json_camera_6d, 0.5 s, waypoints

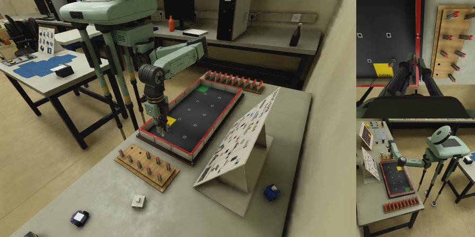R -74 41 742, 7 77 63, -58 55 -60, 11. Base. Camera 1382, -7 -77 -64
{"arm": {"position": [-0.074, 0.041, 0.742], "rotation": [0.812, 0.326, -0.484, -0.579, 0.547, -0.604], "gripper": 0.011}, "base": [0.000, 0.000, 0.000]}

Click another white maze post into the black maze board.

{"arm": {"position": [0.029, 0.029, 0.787], "rotation": [0.817, 0.317, -0.481, -0.571, 0.557, -0.603], "gripper": 0.000}, "base": [0.000, 0.000, 0.000]}
